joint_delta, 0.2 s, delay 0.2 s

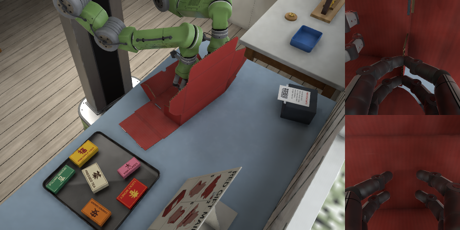R joints -27 14 21 76 126 140 63, 501 17 48, 2 2 -100, 0 100 2, 35, tips 18 -22 147, 18 29 147, -18 28 147, -18 -29 147. L joints -3 -5 42 79 143 126 53, 551 140 88, 26 -14 -96, 0 99 -14, 0, tips 18 6 146, 18 -4 145, -18 -6 146, -18 4 147. Torso joints 701. Base. Camera 1061 -603 976, -43 42 -80, 69 73 1

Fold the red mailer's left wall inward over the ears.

R529356656606383640360484t501508500i500492500m500491500r500508500 L499500495500504491505501t500495497i500507497m500510496r500489495 B500500500
